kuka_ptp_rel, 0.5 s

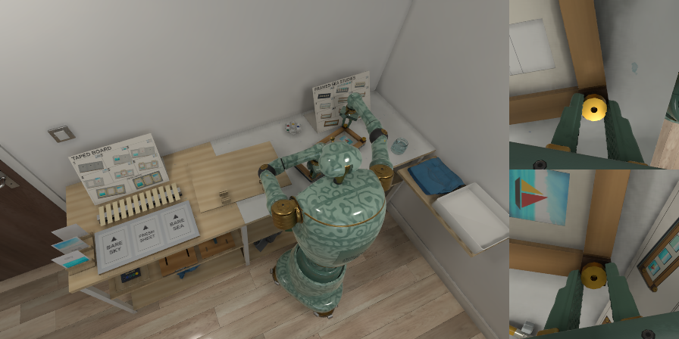R joints 86 42 -58 45 106 -118 90, 622 -471 63, 0 0 -100, 79 61 0, 25. L joints 80 -4 -78 102 122 -136 -126, 361 -86 62, 0 0 -100, -99 13 0, 23. Torso joints 248. Base. Camera -354 544 1382, 54 -21 -82, -37 -93 -1

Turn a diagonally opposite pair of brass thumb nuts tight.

R: PTP_REL {A1 2.04, A2 0.51, A3 -5.20, A4 -0.64, A5 2.65, A6 2.17, A7 21.52}
R: GRIP(0.5)
L: PTP_REL {A1 -3.43, A2 -1.09, A3 2.89, A4 -0.07, A5 2.00, A6 -7.33, A7 -19.07}
L: GRIP(0.4)
